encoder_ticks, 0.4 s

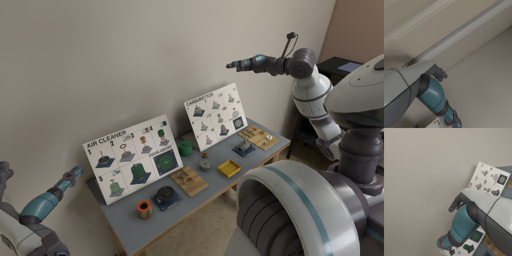R joints 63 28 -19 131 49 -81 129, 636 -24 572, 29 95 -5, 86 -29 -41, 56, tips 22 5 153, 22 108 155, 8 55 93. L joints -4 29 91 141 75 -65 82, 274 625 562, 95 -31 6, -30 -95 -11, 119, tips 21 13 152, 30 -130 154, 6 -130 154. Torso joints 538. Base. Camera -160 453 914, 76 -29 -58, -36 -93 -1
2770,2367,1831,3535,2603,1121,3511,56,22,5,153,22,108,155,8,55,93,2002,2373,3085,3655,2897,1314,2987,119,21,13,152,30,-130,154,6,-130,154,538,0,0,2048

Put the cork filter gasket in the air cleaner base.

2742,2383,1709,3602,2478,1043,3517,36,23,19,144,23,97,145,8,54,93,2002,2372,3084,3656,2897,1314,2986,119,21,13,152,30,-130,154,6,-130,154,539,0,0,2048
